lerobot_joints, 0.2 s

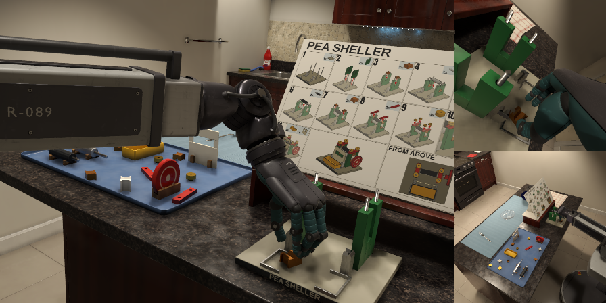R joints 10 87 42 -36 -76 77, 595 -198 60, 0 0 -100, 15 -99 0, 35, tips 15 23 122, 21 73 123, 4 72 123, -13 72 120, -28 74 108. Torso joints 702. Base. Camera 88 -548 381, 67 69 -29, 73 -68 7
{"j1.pos": 10.1, "j2.pos": 87.1, "j3.pos": 42.2, "j4.pos": -35.6, "j5.pos": -76.4, "j6.pos": 76.8, "grip.pos": 37, "thumb_x.pos": 15.5, "thumb_y.pos": 22.7, "thumb_z.pos": 121.9, "index_x.pos": 21.1, "index_y.pos": 72.7, "index_z.pos": 122.8, "middle_x.pos": 3.8, "middle_y.pos": 72.3, "middle_z.pos": 122.9, "ring_x.pos": -12.6, "ring_y.pos": 72.3, "ring_z.pos": 119.6, "little_x.pos": -27.7, "little_y.pos": 73.5, "little_z.pos": 107.8, "t1.pos": 701.5, "forward.pos": 0.0, "left.pos": 0.0, "turn_left.pos": 0.0}

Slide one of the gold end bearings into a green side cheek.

{"j1.pos": 9.3, "j2.pos": 86.5, "j3.pos": 61.5, "j4.pos": -36.7, "j5.pos": -82.0, "j6.pos": 85.6, "grip.pos": 33, "thumb_x.pos": 15.5, "thumb_y.pos": 23.6, "thumb_z.pos": 121.9, "index_x.pos": 21.1, "index_y.pos": 72.7, "index_z.pos": 123.8, "middle_x.pos": 3.8, "middle_y.pos": 71.2, "middle_z.pos": 122.9, "ring_x.pos": -12.6, "ring_y.pos": 71.6, "ring_z.pos": 119.6, "little_x.pos": -27.7, "little_y.pos": 73.3, "little_z.pos": 108.1, "t1.pos": 701.5, "forward.pos": 0.0, "left.pos": 0.0, "turn_left.pos": 0.0}
